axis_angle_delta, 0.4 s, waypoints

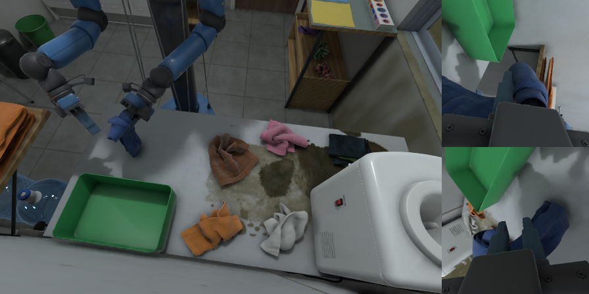R 522 -93 949, 41 53 -74, -46 -58 -67, 22. L 519 1 962, 85 -45 -28, 16 -29 94, 11. Base. Camera 824 367 1540, -45 -5 -89, -14 99 2

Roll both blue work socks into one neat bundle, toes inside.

right position: 0.0 0.0 0.0
left position: -0.1 0.0 -0.5; rotation: -0.86 0.46 0.21 17.5; gripper: 0.5
base: 0.0 0.0 0.0
